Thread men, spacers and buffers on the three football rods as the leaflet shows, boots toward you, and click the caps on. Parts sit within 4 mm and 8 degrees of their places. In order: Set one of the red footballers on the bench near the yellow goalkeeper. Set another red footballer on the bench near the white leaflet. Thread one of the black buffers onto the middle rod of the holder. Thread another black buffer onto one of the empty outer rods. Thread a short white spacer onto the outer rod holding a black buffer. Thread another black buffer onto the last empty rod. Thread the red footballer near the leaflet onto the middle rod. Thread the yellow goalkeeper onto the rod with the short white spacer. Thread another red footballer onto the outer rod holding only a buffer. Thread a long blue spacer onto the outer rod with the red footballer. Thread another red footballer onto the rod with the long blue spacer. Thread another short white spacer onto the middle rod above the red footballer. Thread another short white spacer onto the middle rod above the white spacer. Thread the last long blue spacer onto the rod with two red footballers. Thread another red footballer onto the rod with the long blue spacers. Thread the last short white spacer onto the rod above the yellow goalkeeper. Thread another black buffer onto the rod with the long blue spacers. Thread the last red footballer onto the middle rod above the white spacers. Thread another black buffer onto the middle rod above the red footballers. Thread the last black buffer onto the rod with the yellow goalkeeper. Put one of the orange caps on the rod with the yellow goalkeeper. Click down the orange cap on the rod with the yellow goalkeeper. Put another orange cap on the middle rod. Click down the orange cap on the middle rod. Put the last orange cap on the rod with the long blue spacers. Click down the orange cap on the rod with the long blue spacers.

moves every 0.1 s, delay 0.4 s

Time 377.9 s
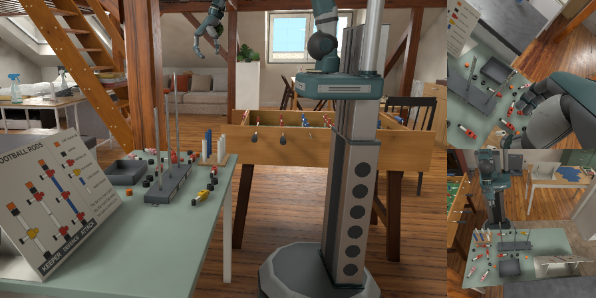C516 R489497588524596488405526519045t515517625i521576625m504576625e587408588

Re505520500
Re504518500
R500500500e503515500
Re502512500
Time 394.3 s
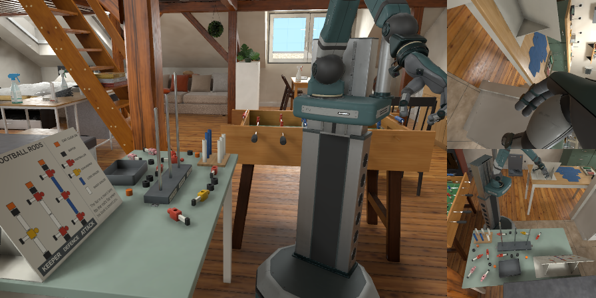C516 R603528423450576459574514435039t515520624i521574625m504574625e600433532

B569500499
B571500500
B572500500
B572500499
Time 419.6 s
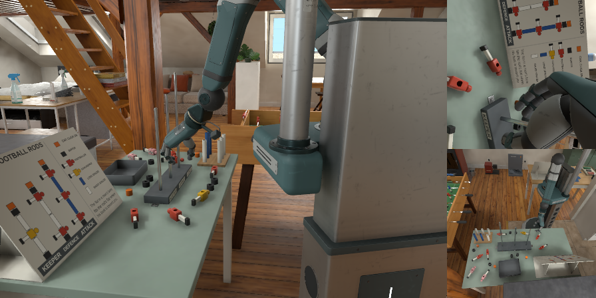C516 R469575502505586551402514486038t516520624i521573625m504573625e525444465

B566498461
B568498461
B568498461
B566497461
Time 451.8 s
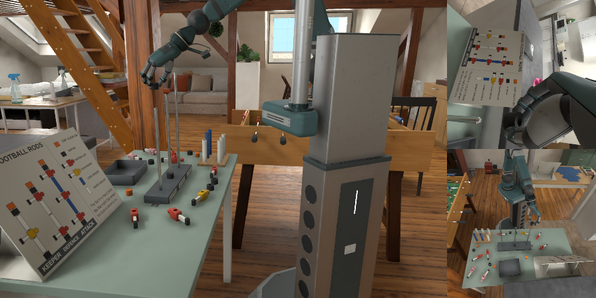C516 R447520523465587536428500431020t515529624i521564626m504563625e560431540

R500516501
R500523502
R500524501
R500520500
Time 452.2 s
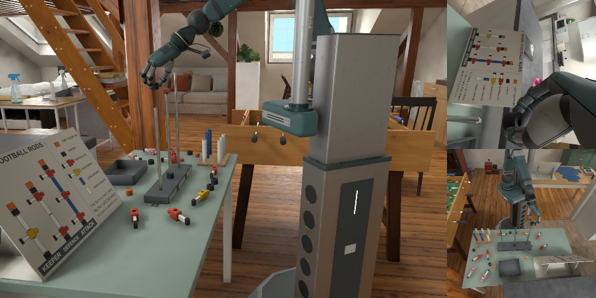C516 R447521523465587536428500431020t515529624i521564626m504563625e560431540

R500514500
R500508500
hold
hold
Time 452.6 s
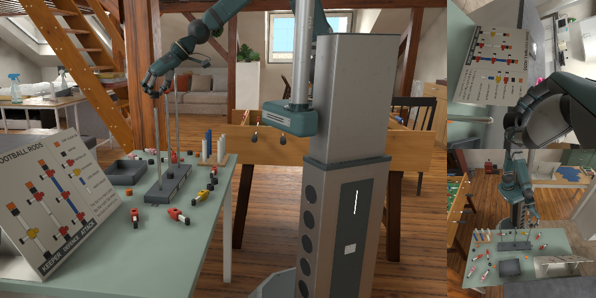C516 R447529523466587536427500431020t515529624i521564626m504563625e555433539

hold
R501501500
R501503501
R500505501
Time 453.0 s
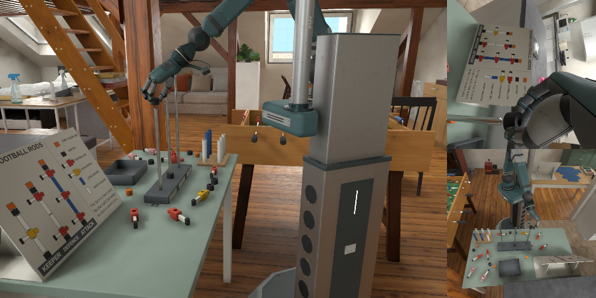C516 R446532523465587536427500431020t515529624i521564626m504563625e554434539

R500506501
R500506500
R500506500
R500506500
R500506500
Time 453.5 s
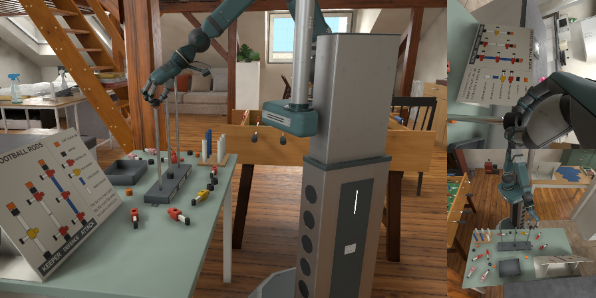C516 R447534524465587536427500431020t515529624i521564626m504563625e553434539

R500505500
R500505500
R501504500
hold
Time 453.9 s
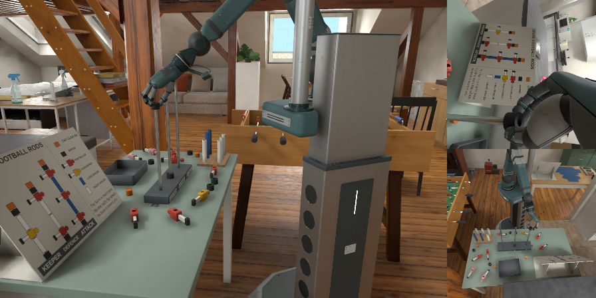C516 R446537524466587536427500431020t515529624i521564626m504563625e552435539

hold
R500500500
hold
R500505500
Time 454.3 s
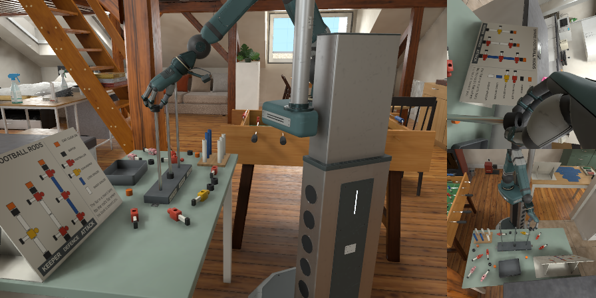C516 R447538524465587536427500431020t515529624i521564625m504563625e551435539

R500514501
R500527501
R500537500
R500545500
R500550500500500500500
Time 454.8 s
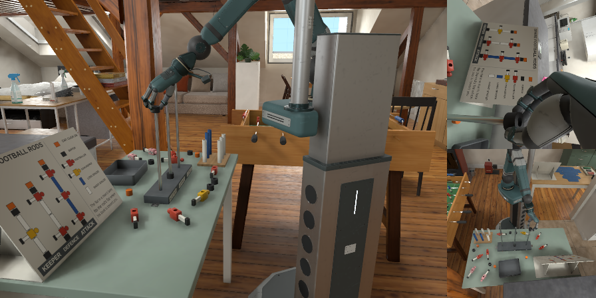C516 R447541524466587536427500431020t515529624i521564625m504563625e549436538

R500552500
R500553500
R500553500
R501553499
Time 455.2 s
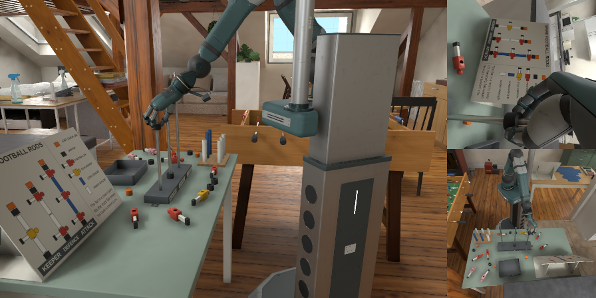C516 R446559524466587536427500431020t515529624i521564625m504563625e538443537

R501553499
R501553500
R500549500
R500543499
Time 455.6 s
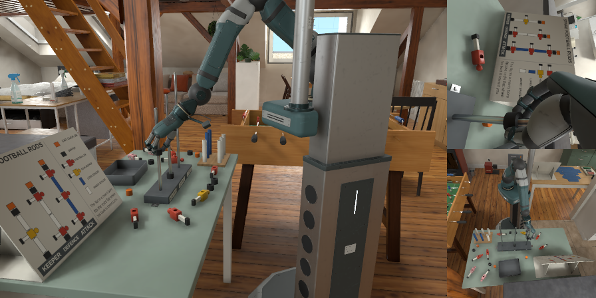C516 R446581524466587536427500431020t515529624i521564625m504563625e525456534

R501534499
R501524499
R500514500
hold
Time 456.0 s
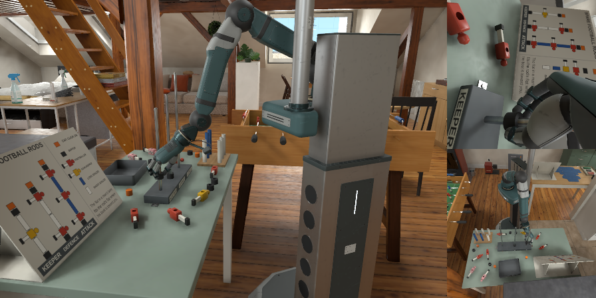C516 R446602524466587536427500431020t515529624i521564625m504563625e514472532

Rt501508498i499494498m500498499
Rt501500500i500500501m500499500
Rt500498500i500502500m500502500
Rt500496500i500504500m500504500
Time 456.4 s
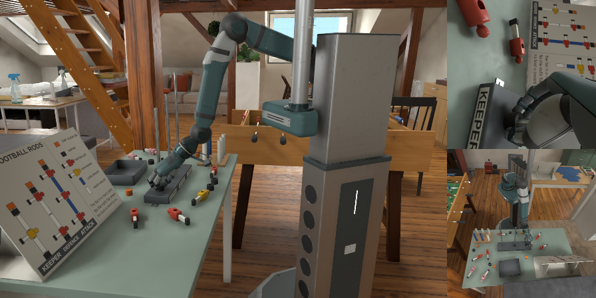C516 R446609524466587536427500431020t515529624i521564625m504563625e511478532

Rt500490500i500510499m500511500
Ri500511499m500511500
Rt500494500i500507500
Rm501503500
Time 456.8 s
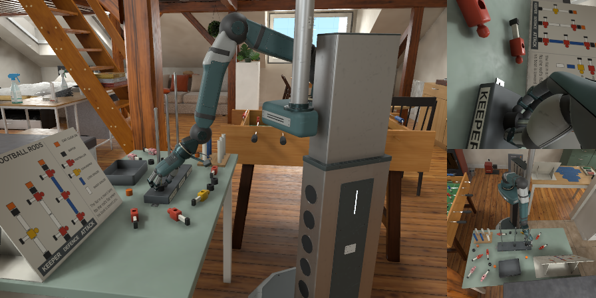C516 R446609524466587536427500431026t515525625i521567626m503566625e511478532

hold
hold
hold
Rt500501500
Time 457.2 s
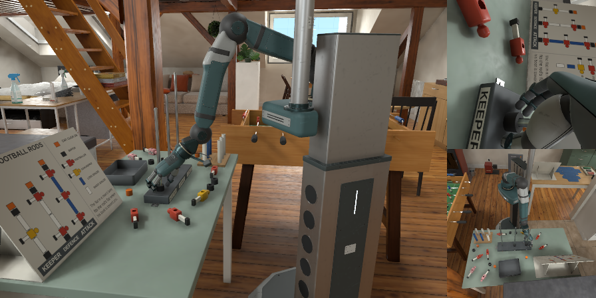C516 R446609524466587536427500431043t515518625i521576626m504575625e511478532

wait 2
R508497492500498500500
R516494485499497500500
R522492484498498499500
R524491489496501498500t500501500i500499500
R526489500495505497500t500506499i500496499m500499500
R528487513494508496500t500504500i500496500m500496500
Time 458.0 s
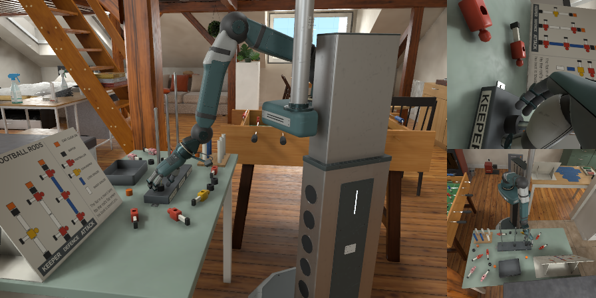C516 R449608521465587535429500430042t515518625i521576626m504575625e512476530

R527485527493512496500t500505500i500497500m500499500
R523484537493516496500t499500500m500497500
R518485543493518496500t500504499i500497500
R514487546493518496500t500499500i500499500
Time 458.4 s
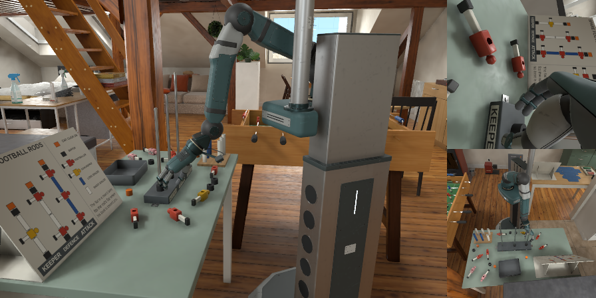C516 R460603520470590531425498434036t515522624i521573625m504574625e516469530

R511488547494518497500
R509488548494519497500i500501500
R508488548494519498500
R507488548494519498500
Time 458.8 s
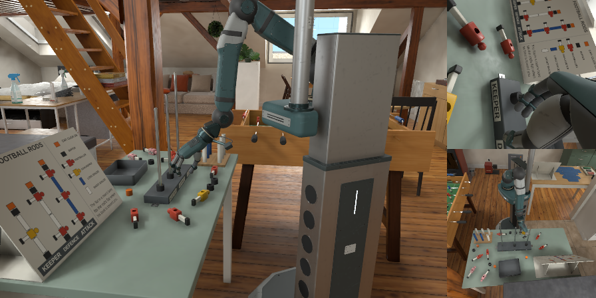C516 R469597536482595527411496455031t515525624i521570625m504572625e520461539

R507489548495519498500
R507488548495518499500
R507489548495519499500
R507488549494519499500
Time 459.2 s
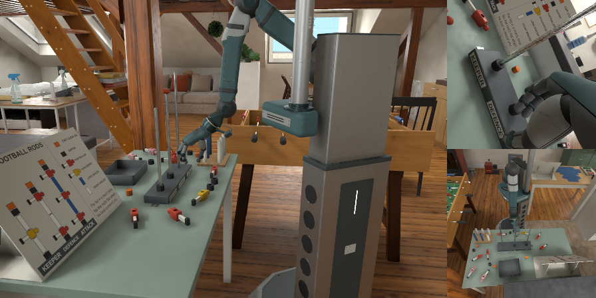C516 R474592554491597521402495481033t515523624i521571625m504571625e524455551

R507489549494519499500
R507489549495519500500
R507489549495519500500
R507488549495518500500
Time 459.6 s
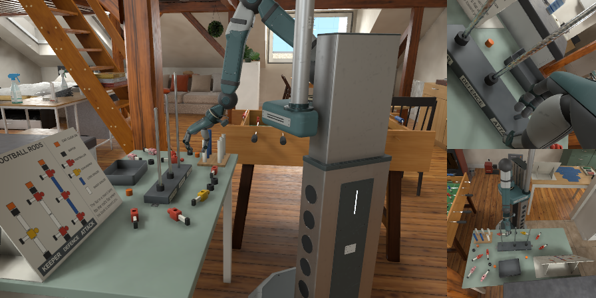C516 R477588573498599514400496508033t515523624i521571625m504571625e530451561

R508489548495518500500
R507490544495516501500
R506492535496513501500
R505494526498509500500
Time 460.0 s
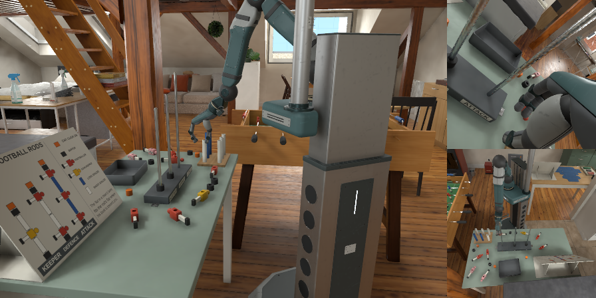C516 R480582595501600505408499538034t515523624i521571625m504571625e536448569

R504497515499505500500
hold
hold
R500500501
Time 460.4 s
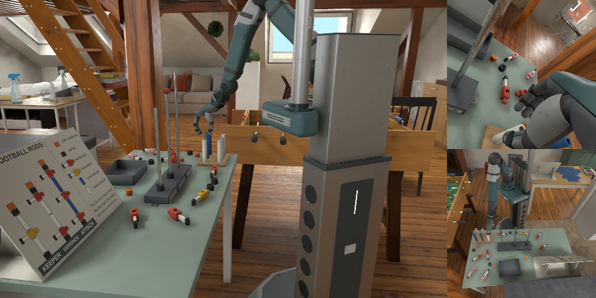C516 R482580606500600500415500553034t515523624i521571625m504571625e541447575

R500501502
R498504509500501500500
R497509516500502500500
R496517518500502500500
